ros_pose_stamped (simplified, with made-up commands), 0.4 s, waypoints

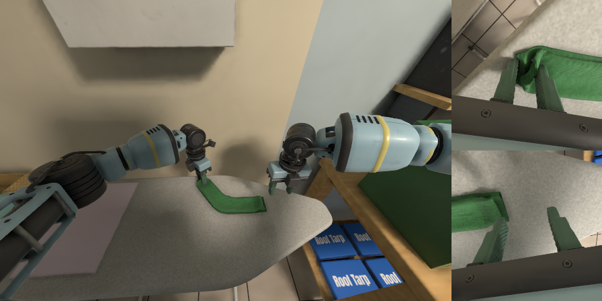R 469 -172 960, 0 0 -100, 11 -99 0, 52. L 560 114 894, -9 -7 -99, -76 -64 12, 23. Base. Head 2 40. Camera 161 3 1392, 76 2 -65, 3 -100 0
right_pose: {position: {x: 0.4692, y: -0.1722, z: 0.9598}, orientation: {x: -0.998, y: -0.057, z: 0.001, w: 0.001}}
right_gripper: {position: 0.0518}
left_pose: {position: {x: 0.5601, y: 0.1140, z: 0.8939}, orientation: {x: 0.906, y: -0.420, z: -0.027, w: 0.052}}
left_gripper: {position: 0.0234}
base: {forward: 0.0000, left: 0.0000, turn_left: 0.000}
head: {pan: 0.031, tilt: 0.701}

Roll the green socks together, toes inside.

right_pose: {position: {x: 0.4711, y: -0.1861, z: 0.9819}, orientation: {x: -0.999, y: -0.054, z: 0.000, w: 0.003}}
left_pose: {position: {x: 0.5490, y: 0.1042, z: 0.8909}, orientation: {x: 0.899, y: -0.415, z: -0.059, w: 0.124}}
left_gripper: {position: 0.0069}
base: {forward: -0.0001, left: -0.0006, turn_left: -0.001}
